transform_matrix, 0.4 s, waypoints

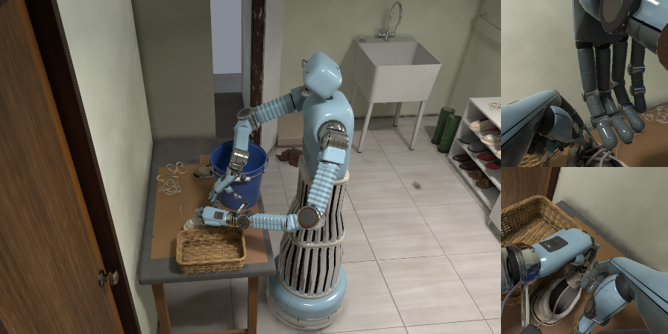R 460 110 170, -49 1 -87, 87 -3 -49, 96, tips 16 32 127, 25 145 128, 6 145 127, -11 146 122, -28 149 106. L 579 129 106, 23 -53 -81, -93 12 -34, 0, tips 16 -85 124, 19 -93 128, 6 -71 80, -10 -65 57, -22 -62 51. Camera 526 1556 1477, -9 -79 -61, -99 10 1
right matrix: 0.029 0.872 -0.489 0.460 1.000 -0.027 0.011 0.110 -0.004 -0.490 -0.872 0.170; gripper: 0.096; thumb: 0.016 0.032 0.127; index: 0.025 0.145 0.128; middle: 0.006 0.145 0.127; ring: -0.011 0.146 0.122; little: -0.028 0.149 0.106
left matrix: -0.285 -0.930 0.230 0.579 -0.836 0.124 -0.534 0.129 0.468 -0.345 -0.813 0.106; gripper: 0.000; thumb: 0.016 -0.085 0.124; index: 0.019 -0.093 0.128; middle: 0.006 -0.071 0.080; ring: -0.010 -0.065 0.057; little: -0.022 -0.062 0.051

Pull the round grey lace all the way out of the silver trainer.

right matrix: 0.081 0.882 -0.464 0.452 0.997 -0.072 0.036 0.111 -0.002 -0.466 -0.885 0.151; gripper: 0.097; index: 0.025 0.145 0.127; middle: 0.006 0.145 0.128; ring: -0.011 0.146 0.123; little: -0.027 0.149 0.106
left matrix: -0.285 -0.930 0.231 0.579 -0.837 0.124 -0.534 0.129 0.468 -0.345 -0.814 0.106; thumb: 0.019 -0.105 0.115; index: 0.022 -0.071 0.119; middle: 0.007 -0.070 0.076; little: -0.021 -0.062 0.051
